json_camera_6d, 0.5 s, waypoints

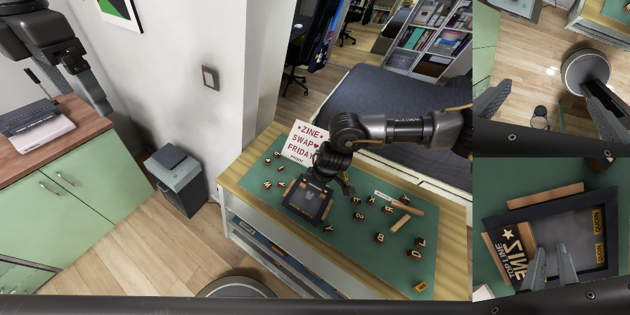R 266 130 668, 0 65 76, -61 60 -51, 17. L -266 -105 321, 0 64 77, 85 41 -33, 110. Camera 629, 0 -64 -77
{"right": {"position": [0.266, 0.130, 0.668], "rotation": [0.793, 0.467, -0.391, -0.609, 0.604, -0.514], "gripper": 0.017}, "left": {"position": [-0.266, -0.105, 0.321], "rotation": [0.526, -0.656, 0.542, 0.851, 0.406, -0.334], "gripper": 0.110}}

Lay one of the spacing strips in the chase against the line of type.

{"right": {"position": [0.272, 0.118, 0.644], "rotation": [0.850, 0.407, -0.336, -0.527, 0.651, -0.546], "gripper": 0.017}, "left": {"position": [-0.266, -0.105, 0.321], "rotation": [0.525, -0.656, 0.542, 0.851, 0.406, -0.334], "gripper": 0.110}}
